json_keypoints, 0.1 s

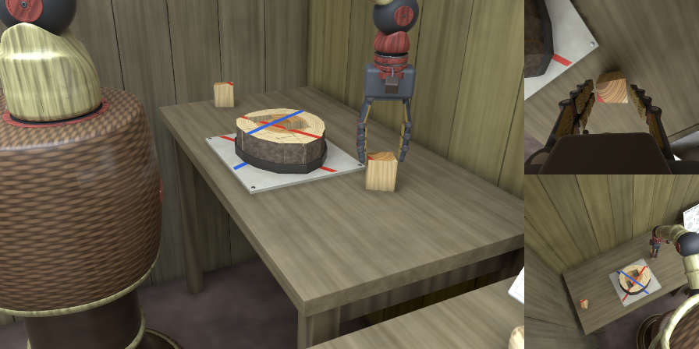R 661 -25 83, 0 0 -100, 95 -31 0, 65. Base. Camera 258 -904 497, 15 88 -44, 98 -17 -1
{"arm": {"points": [660.7, -24.9, 202.7, 620.7, -12.2, 82.5, 701.3, -38.0, 82.8]}, "base": [0.0, 0.0, 0.000]}

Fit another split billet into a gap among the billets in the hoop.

{"arm": {"points": [660.7, -24.9, 202.8, 627.3, -14.3, 82.7, 694.8, -35.9, 82.9]}, "base": [0.1, 0.0, 0.000]}
